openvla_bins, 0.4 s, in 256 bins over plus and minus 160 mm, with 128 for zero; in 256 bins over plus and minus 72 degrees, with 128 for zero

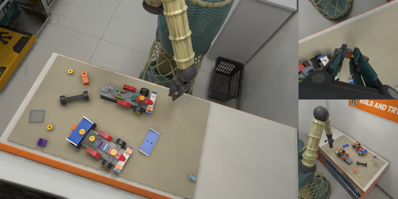R 135 -27 1082, -11 40 91, 59 76 -27, 19. Base. Camera 1083, 11 -40 -91

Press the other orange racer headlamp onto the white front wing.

84 121 125 122 150 174 1 128 128 128
